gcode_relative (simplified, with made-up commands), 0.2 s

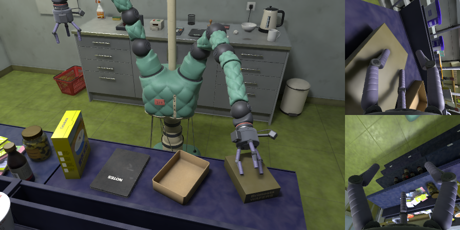R 375 -436 322, 0 0 -100, 0 100 0, 102. L 851 441 78, 91 19 -38, 37 8 92, 66. Camera 1506 288 743, -80 -15 -57, -18 98 -1

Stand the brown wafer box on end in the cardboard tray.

T1 G91 G1 X0.1 Y0.0 Z0.0 A0.0 B0.0 C0.0 S102.0
T2 G91 G1 X-24.5 Y1.4 Z-0.1 A0.0 B-0.2 C-0.5 S66.6
